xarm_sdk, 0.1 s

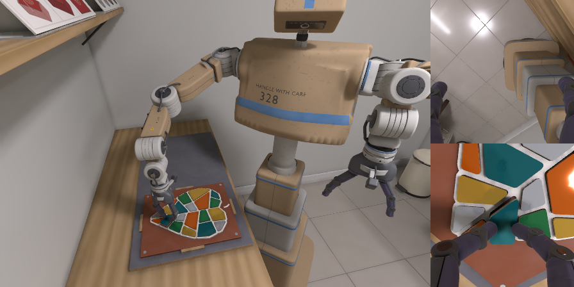R 463 -299 57, 0 0 -100, -2 100 0, 16, tips 0 -14 146, 0 19 147. L 324 261 284, 0 0 -100, 0 -100 0, 126, tips 0 75 146, 0 -74 147. Base. Camera 868 157 753, -72 -42 -55, -49 87 -3
right.set_servo_cartesian([462.5, -299.2, 57.5, 179.8, 0.0, -179.1])
right.set_gripper_position(108)
right.move_thumb(0.0, -13.9, 146.4)
right.move_index(0.0, 18.6, 147.0)
left.set_servo_cartesian([324.1, 261.4, 284.3, 180.0, 0.1, 0.1])
left.set_gripper_position(850)
left.move_thumb(0.0, 74.6, 146.0)
left.move_index(0.0, -74.0, 146.6)
base.move(0.0, 0.0, 0.0)

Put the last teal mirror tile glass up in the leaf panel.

right.set_servo_cartesian([462.3, -299.5, 57.4, 179.8, 0.0, -178.9])
right.set_gripper_position(8)
right.move_thumb(0.0, -2.8, 141.8)
right.move_index(0.0, 0.8, 140.0)
left.set_servo_cartesian([324.2, 261.4, 284.3, 179.9, 0.1, 0.1])
